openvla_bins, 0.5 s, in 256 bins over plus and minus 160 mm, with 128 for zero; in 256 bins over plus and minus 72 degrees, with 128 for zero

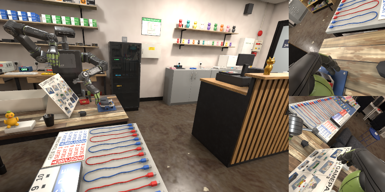R -715 -264 1105, -4 95 32, 41 31 -86, 96, tips 15 -12 123, 21 106 124, 4 106 125, -13 107 122, -28 104 102. L -418 45 1114, -4 94 34, -89 -19 41, 53, tips 15 -13 125, 23 -82 125, 6 -82 125, -10 -40 66, -21 -39 59. Base. Camera 1244, 4 -95 -32

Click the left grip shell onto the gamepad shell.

128 128 128 128 128 128 255 128 128 128 128 128 128 128 128 128 128 128 128 128 128 128 96 158 89 125 181 146 161 128 128 128 128 128 128 128 128 128 128 128 128 128 128 128 128 128 128
